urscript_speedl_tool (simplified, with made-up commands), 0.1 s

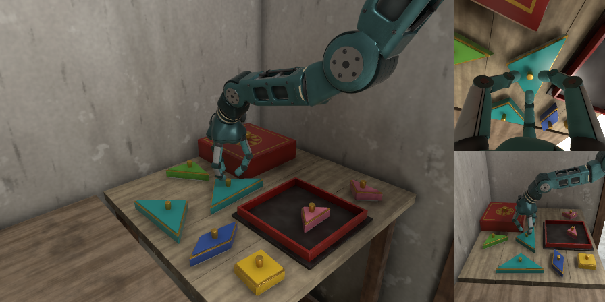R -11 415 764, -1 100 0, 54 1 -84, 38, tips 0 -27 152, 23 13 152, -24 14 153. Base. Camera 489, -1 42 91, 100 3 0

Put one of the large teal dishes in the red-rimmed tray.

speedl(in_tool([0.000, -0.001, 0.011, 0.00, 0.00, 0.00]), a=5)
rq_move(199)
set_thumb([0.000, 0.029, 0.000])
set_index([-0.020, -0.012, 0.000])
set_middle([0.021, -0.015, 0.000])
set_base([0.000, 0.000, 0.00])
